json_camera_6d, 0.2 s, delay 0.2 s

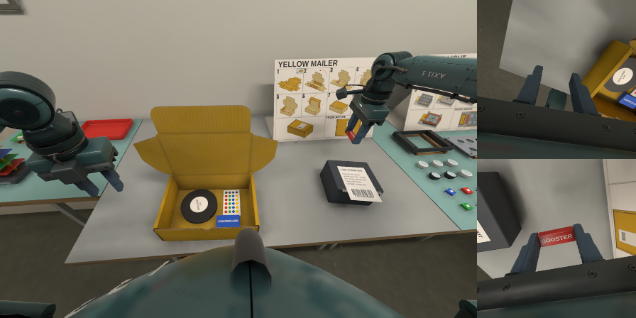R 378 -79 571, 2 71 70, 5 -70 71, 49. L -296 64 386, -1 69 73, 96 -19 20, 40. Base. Head 3 46. Camera 1261, 0 -70 -72
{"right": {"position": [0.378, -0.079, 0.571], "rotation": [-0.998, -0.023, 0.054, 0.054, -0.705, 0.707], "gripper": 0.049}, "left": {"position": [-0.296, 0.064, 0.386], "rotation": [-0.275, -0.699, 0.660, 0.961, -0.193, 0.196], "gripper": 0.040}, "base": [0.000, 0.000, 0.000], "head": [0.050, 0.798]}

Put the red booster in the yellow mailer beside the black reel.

{"right": {"position": [0.300, -0.026, 0.505], "rotation": [-0.959, 0.216, -0.186, -0.284, -0.672, 0.684], "gripper": 0.037}, "left": {"position": [-0.296, 0.065, 0.386], "rotation": [-0.275, -0.699, 0.660, 0.962, -0.193, 0.196], "gripper": 0.040}, "base": [0.000, 0.000, 0.000], "head": [0.049, 0.798]}
